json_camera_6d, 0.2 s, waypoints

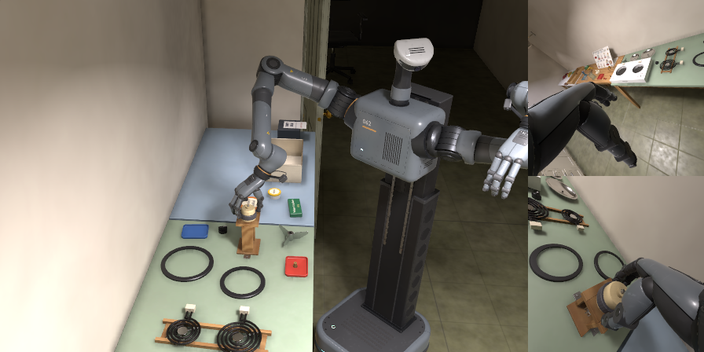R -56 125 1886, 0 85 52, -92 20 -33, 61, tips 17 8 123, 27 85 125, 6 85 125, -13 40 67. L 598 9 1332, 0 85 52, 73 -36 58, 96, tips 17 13 122, 29 -106 123, 6 -107 125, -18 -107 121. Camera 1250, 0 -85 -52
{"right": {"position": [-0.056, 0.125, 1.886], "rotation": [0.390, 0.482, -0.784, -0.921, 0.202, -0.333], "gripper": 0.061, "thumb": [0.017, 0.008, 0.123], "index": [0.027, 0.085, 0.125], "middle": [0.006, 0.085, 0.125], "ring": [-0.013, 0.040, 0.067]}, "left": {"position": [0.598, 0.009, 1.332], "rotation": [-0.682, -0.379, 0.625, 0.731, -0.355, 0.582], "gripper": 0.096, "thumb": [0.017, 0.013, 0.122], "index": [0.029, -0.106, 0.123], "middle": [0.006, -0.107, 0.125], "ring": [-0.018, -0.107, 0.121]}}

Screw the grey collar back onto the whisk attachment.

{"right": {"position": [-0.056, 0.125, 1.886], "rotation": [0.389, 0.483, -0.785, -0.921, 0.202, -0.332], "gripper": 0.052, "thumb": [0.017, 0.013, 0.123], "index": [0.027, 0.080, 0.125], "middle": [0.006, 0.080, 0.125], "ring": [-0.013, 0.040, 0.067]}, "left": {"position": [0.599, 0.010, 1.332], "rotation": [-0.683, -0.379, 0.624, 0.730, -0.356, 0.583], "gripper": 0.096, "thumb": [0.017, 0.013, 0.122], "index": [0.029, -0.106, 0.123], "middle": [0.006, -0.107, 0.125], "ring": [-0.018, -0.107, 0.121]}}
